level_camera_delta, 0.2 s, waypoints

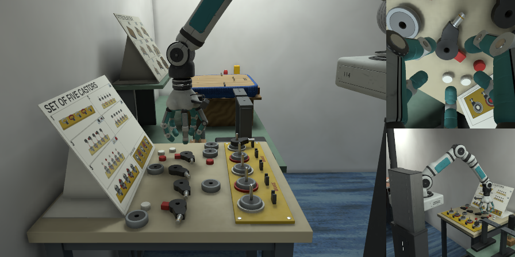R -39 320 916, 0 100 0, -98 0 22, 66, tips 0 -41 147, 39 -13 147, 24 33 147, -24 33 146, -39 -13 147. Base. Camera 399, -1 31 95, 100 4 0

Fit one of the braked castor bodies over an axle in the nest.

R501514500500500500499t500500500i500500500m500499500r500500500l500500500
